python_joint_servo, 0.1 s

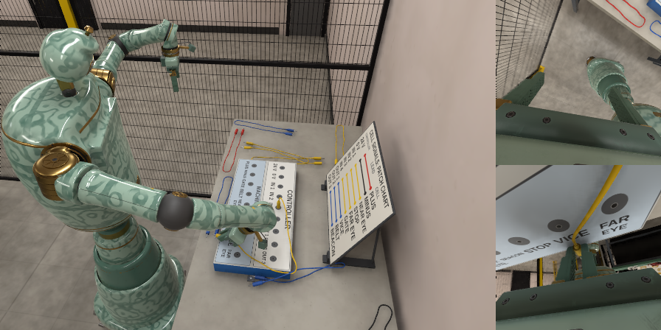R joints 87 26 -125 56 -71 103 9, 436 -212 66, -60 30 -74, -45 -90 0, 12. L joints -9 89 36 127 157 -139 92, 301 407 325, 0 0 -100, 0 -100 0, 110. Torso joints 408. Base. Camera 457 -934 1024, 7 74 -67, 99 -12 -2
right.servo_j([1.518, 0.453, -2.184, 0.974, -1.247, 1.793, 0.155])
right.gripper.move(0.012)
left.servo_j([-0.162, 1.559, 0.627, 2.210, 2.735, -2.426, 1.602])
left.gripper.move(0.110)
torso.move(0.408)
base.move(0.000, 0.000, 0.000)

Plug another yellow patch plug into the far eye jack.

right.servo_j([1.514, 0.452, -2.182, 0.974, -1.246, 1.785, 0.159])
right.gripper.move(0.000)
left.servo_j([-0.162, 1.561, 0.627, 2.208, 2.733, -2.423, 1.599])
base.move(0.000, 0.000, 0.001)
